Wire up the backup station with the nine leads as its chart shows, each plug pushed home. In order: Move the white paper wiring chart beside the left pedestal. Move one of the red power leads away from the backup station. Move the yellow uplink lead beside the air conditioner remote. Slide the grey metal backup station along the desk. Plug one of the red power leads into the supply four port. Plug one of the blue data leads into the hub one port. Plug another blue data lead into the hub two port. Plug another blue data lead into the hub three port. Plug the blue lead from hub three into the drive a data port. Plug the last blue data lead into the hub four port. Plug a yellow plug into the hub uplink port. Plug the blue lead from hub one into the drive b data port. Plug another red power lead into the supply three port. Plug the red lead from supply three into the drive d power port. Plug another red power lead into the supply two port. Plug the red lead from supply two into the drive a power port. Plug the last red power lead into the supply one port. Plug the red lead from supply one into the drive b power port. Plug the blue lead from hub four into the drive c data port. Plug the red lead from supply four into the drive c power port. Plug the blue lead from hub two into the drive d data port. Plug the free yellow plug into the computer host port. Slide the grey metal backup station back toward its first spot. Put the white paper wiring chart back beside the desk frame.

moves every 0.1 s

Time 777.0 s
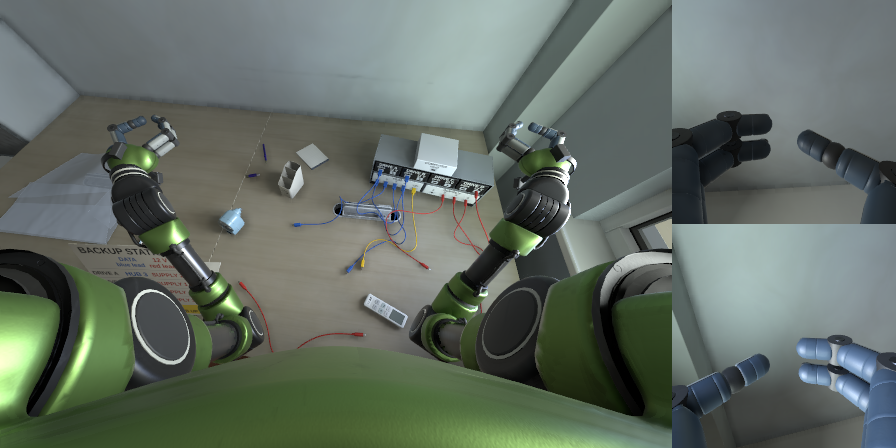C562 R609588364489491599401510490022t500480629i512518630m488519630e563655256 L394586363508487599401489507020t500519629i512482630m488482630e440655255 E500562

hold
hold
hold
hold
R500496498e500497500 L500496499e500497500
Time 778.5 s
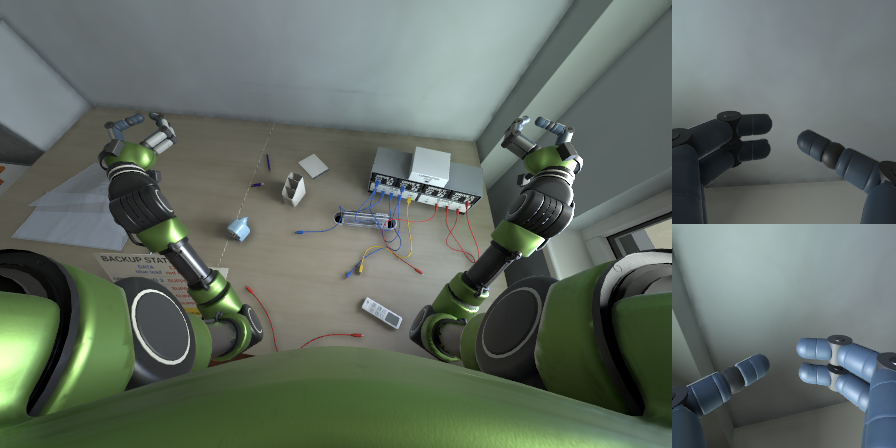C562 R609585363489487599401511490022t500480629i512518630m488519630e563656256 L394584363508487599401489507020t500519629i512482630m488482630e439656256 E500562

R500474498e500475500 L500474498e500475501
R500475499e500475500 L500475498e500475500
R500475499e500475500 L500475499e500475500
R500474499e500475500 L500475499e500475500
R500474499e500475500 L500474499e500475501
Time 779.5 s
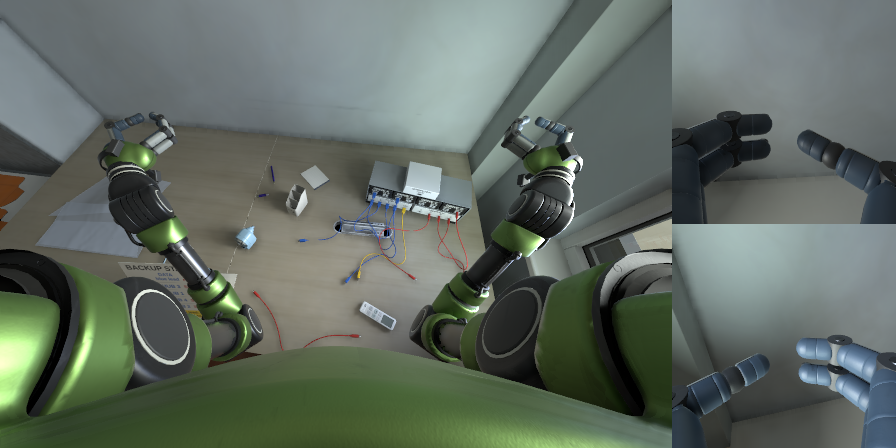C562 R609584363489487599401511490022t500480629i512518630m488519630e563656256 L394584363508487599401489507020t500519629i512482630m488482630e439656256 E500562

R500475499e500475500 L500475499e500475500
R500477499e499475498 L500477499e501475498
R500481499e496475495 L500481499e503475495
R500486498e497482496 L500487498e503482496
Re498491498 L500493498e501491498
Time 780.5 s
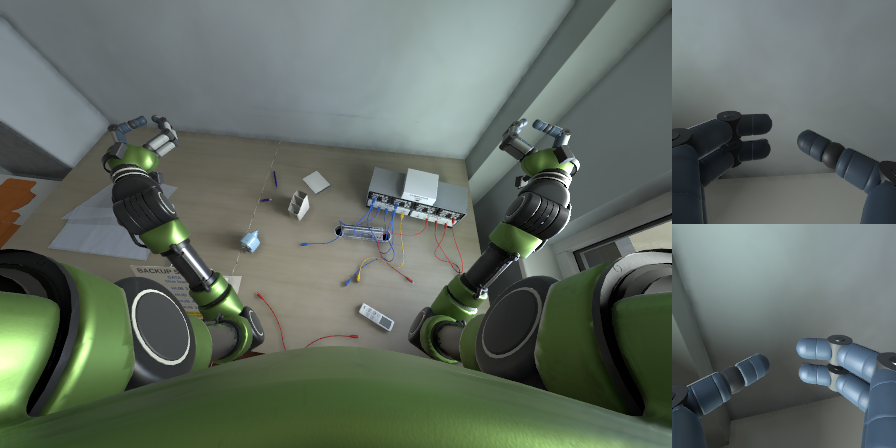C562 R609587363489487598401510490022t500480629i512518630m488519630e562655255 L394585363508487599401488507020t500519629i512482630m488482630e440655255 E500562

B504526534
B505533543
B505531541
B504520527
hold
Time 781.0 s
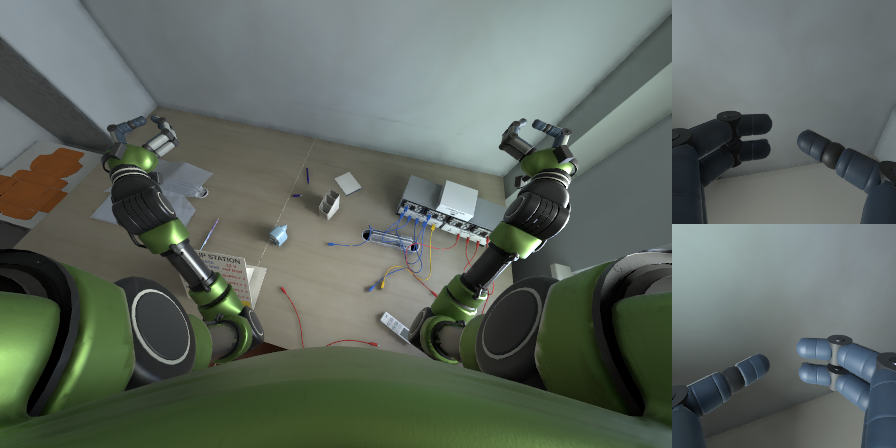C562 R610585363489487599401512490022t500480629i512518630m488519630e568655253 L396587363508487599401490507020t500519629i512482630m488482630e446655253 E500562

L515493495
hold
hold
hold
hold
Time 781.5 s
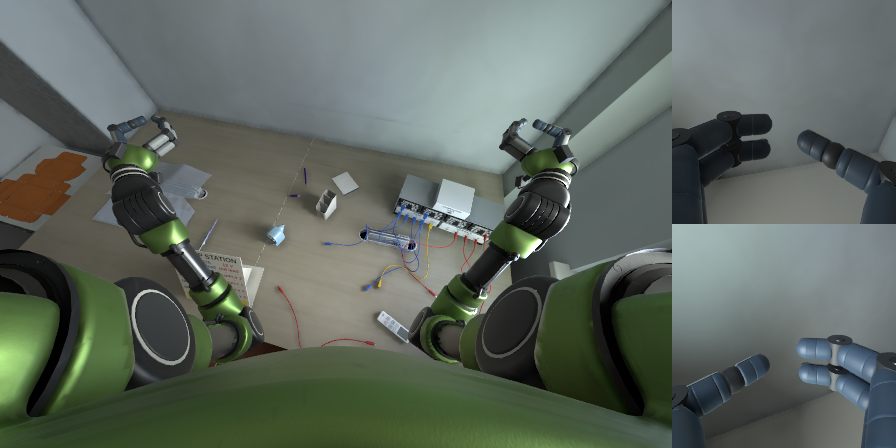C562 R608587363489487598401510490022t500480629i512518630m488519630e560655256 L394585363508487599401488507020t500519629i512482630m488482630e438655255 E500562

hold
hold
hold
hold
hold
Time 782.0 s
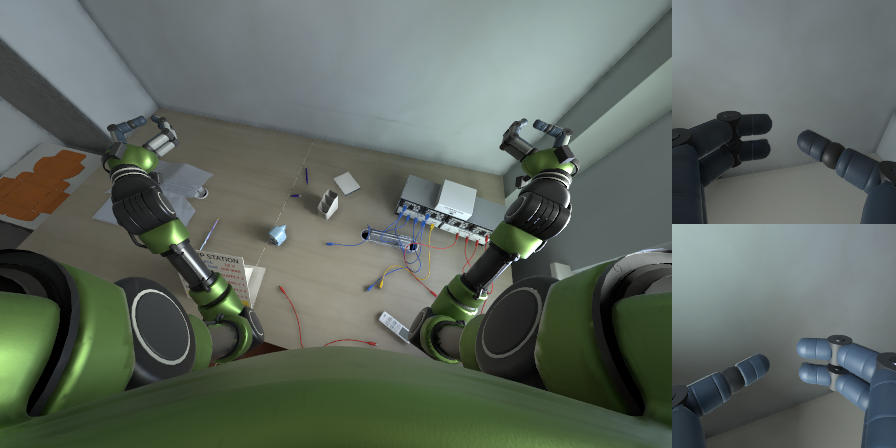C562 R609586363489487599401511490022t500480629i512518630m488519630e563655255 L395586363508487599401489507020t500519629i512482630m488482630e441655254 E500562

hold
R500504508498503507500t500498500i500502500m500502500
R502509516496506514500
R506508519497509523500t500499500
R510504517499511529500
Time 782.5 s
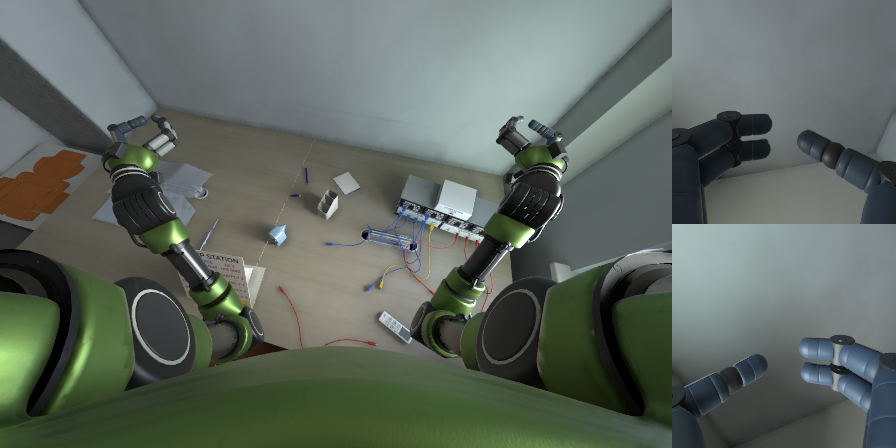C562 R611589368496489599400495496025t500478629i512520630m488520630e564655259 L395586363508487599401489507020t500519629i512482630m488482630e441655254 E500562

R512498510501513535500
R511496505503514538500
R510500500503513540500
R509508499502512540500
R510522499498510540500
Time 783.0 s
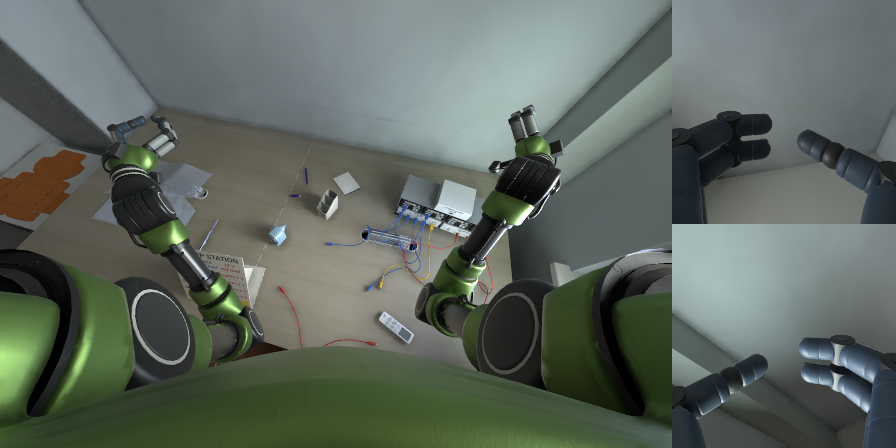C562 R616591371524493597425436514025t500478629i512520630m488521630e567652271 L394585363508487599401489507020t500519629i512482630m488482630e440655254 E500562

R512535501495510540500
R515550502491510538500
R516561502488510535500
R517568500486509531500
R517571498485509528500
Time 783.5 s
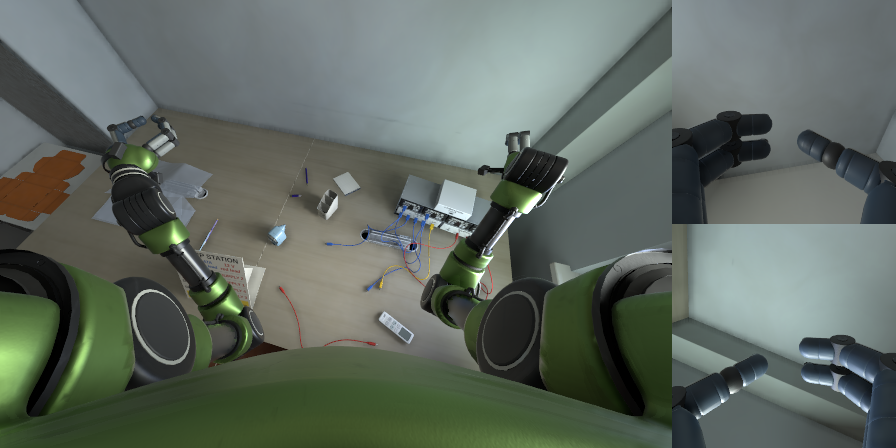C562 R623617372534525590473410535025t500478629i512520630m488521630e571650275 L394585363508487599401489507020t500519629i512482630m488482630e440655254 E500562

R517573494485510525500
R515574491485510522500
R514574487485510520500
R512574485485510518500
R510573481485511517500
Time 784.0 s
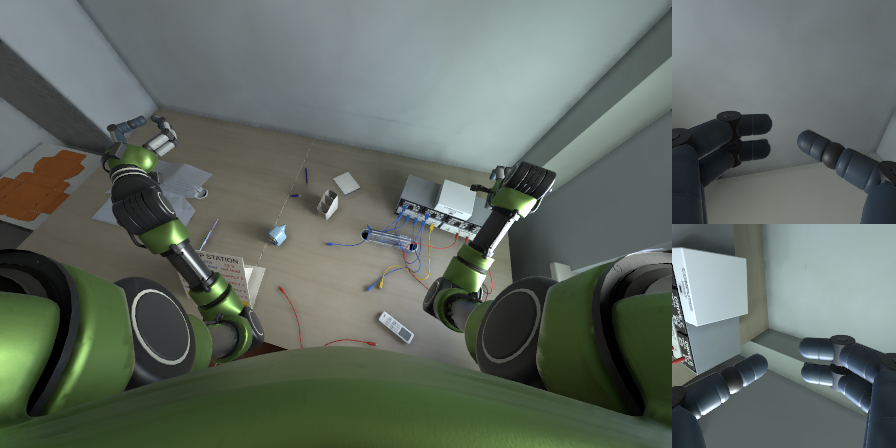C562 R630652367535556575509418557025t500478629i512520630m488521630e573650273 L394585363508487599401489507020t500519629i512482630m488482630e440655254 E500562

R508573478485511516500
R505571475485510515500
R503571472485510514500
R500570469485510513500
R498569466485510512500
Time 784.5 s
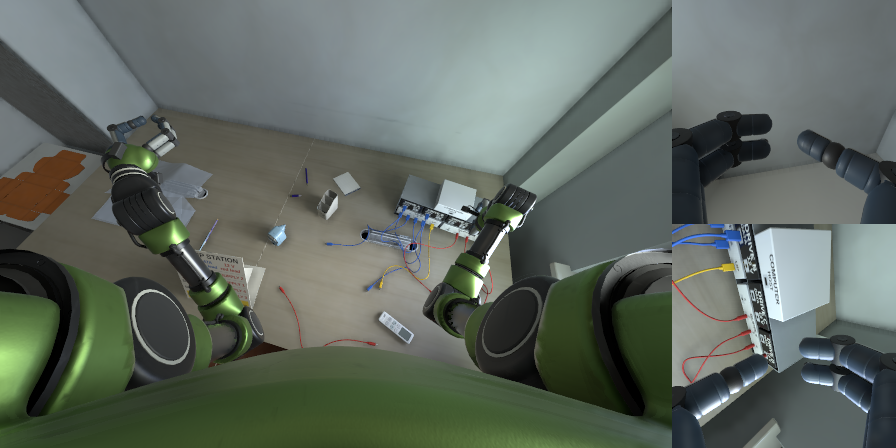C562 R632685355530579554536438570025t500478629i512520630m488521630e573651270 L394585363508487599401489507020t500519629i512482630m488482630e440655254 E500562

R495567463485510512500
R493565460485510511500
R490564458485510511500
R487562456486509510500
R484560454486509510500
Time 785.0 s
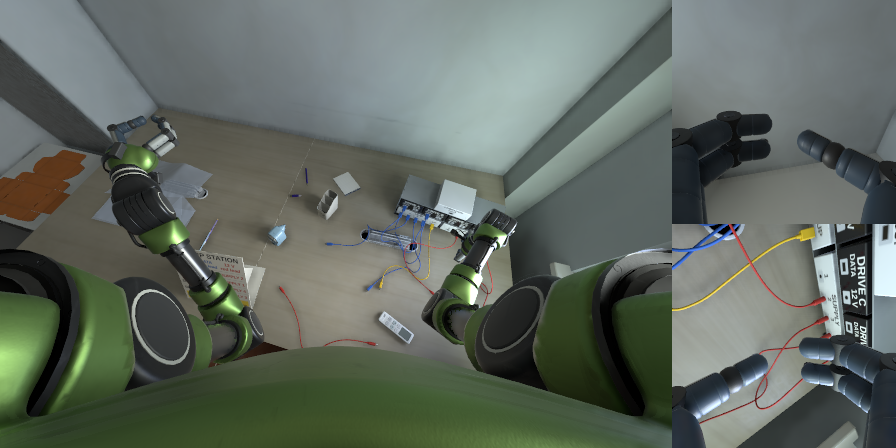C562 R628715336522593530555463575025t500478629i512520630m488521630e572652266 L394585363508487599401489507020t500519629i512482630m488482630e440655254 E500562

R481557452486509509500
R478555450485509509500
R476552449485508508500
R475547450486507508500
R474543452487506507500
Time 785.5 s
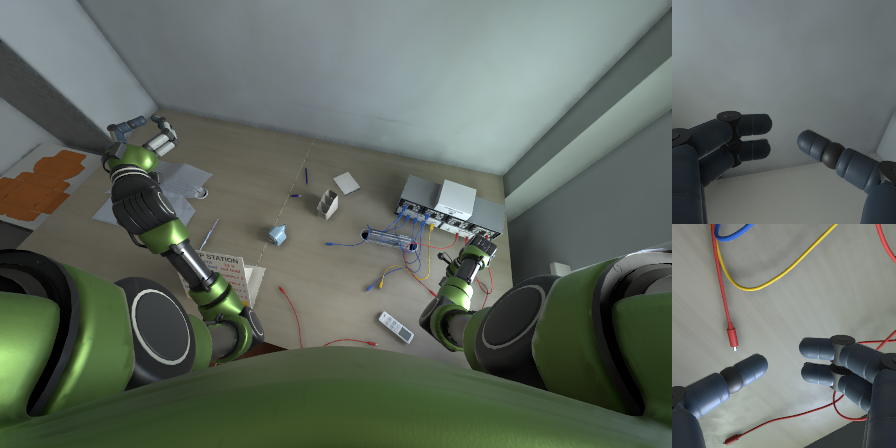C562 R618740314511599506568488572025t500478629i512520630m488521630e570653262 L394585363508487599401489507020t500519629i512482630m488482630e440655254 E500562

R476536457489505506500
R479528464491505505500
R487516477494503503500
hold
hold
